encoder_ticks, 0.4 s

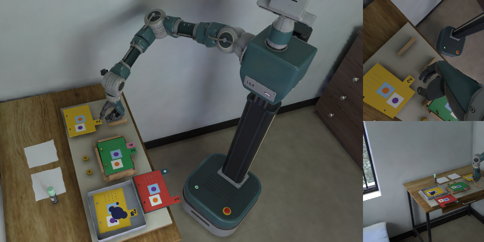R joints 27 77 -48 92 74 -68 -146, 446 -487 837, 59 -24 -77, -72 27 -64, 17, tips 15 31 124, 24 63 125, 6 62 125, -10 40 66, -21 39 60. Torso joints 743. Base. Camera 1039 299 2010, -54 -35 -77, -64 76 10
2352,2925,1503,3091,2895,1272,388,17,15,31,124,24,63,125,6,62,125,-10,40,66,-21,39,60,743,0,0,2048

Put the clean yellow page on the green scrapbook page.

2327,2916,1496,3015,2918,1316,315,17,15,30,125,24,63,125,6,62,125,-10,40,66,-21,39,60,743,0,0,2048
